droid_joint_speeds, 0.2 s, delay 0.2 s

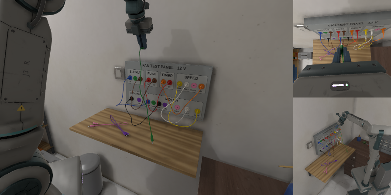R joints -25 10 12 71 2 68 -4, 510 328 501, 39 36 -85, 65 -76 -2, 9. Torso joints 555. Base. Camera 212 -313 487, 42 84 -34, 90 -44 2

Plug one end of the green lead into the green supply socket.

[0.07, 0.09, -0.02, -0.04, 0.04, 0.02, -0.11, 1.00, 0.000, 0.000, 0.000, 0.00]
